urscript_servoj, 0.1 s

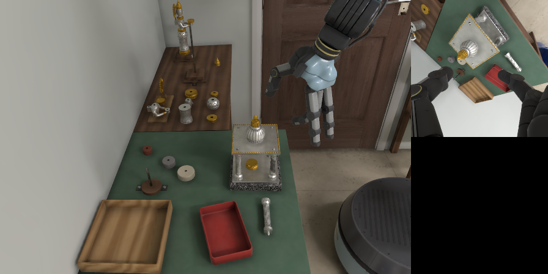R joints -23 19 29 111 137 -46 112, 571 411 297, 42 -5 -91, -74 56 -37, 81, tips 0 -60 176, 30 125 157, 0 44 178, -30 125 157. Torso joints 511. Camera 512 1175 808, 28 -73 -62, -95 -30 -8
servoj([-0.3963, 0.3316, 0.5065, 1.9304, 2.3940, -0.8033, 1.9610])
rq_move(120)
set_thumb([0.000, -0.060, 0.176])
set_index([0.030, 0.125, 0.157])
set_middle([0.000, 0.044, 0.178])
set_ring([-0.030, 0.125, 0.157])
set_torso([0.511])

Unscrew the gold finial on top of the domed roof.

servoj([-0.3229, 0.3864, 0.4916, 1.8092, 2.6199, -0.8773, 2.0696])
rq_move(149)
set_thumb([0.000, -0.051, 0.176])
set_middle([0.000, 0.036, 0.178])
